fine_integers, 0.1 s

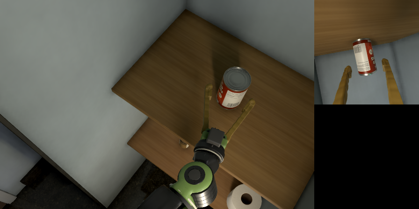R 669 417 590, 64 75 -17, -76 65 0, 96. Camera 386 121 1317, 12 41 -90, 95 -30 -1
66882,41699,58987,-7443,16169,6335,9600

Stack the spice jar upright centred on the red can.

62722,38125,58403,-7327,16577,5938,9600
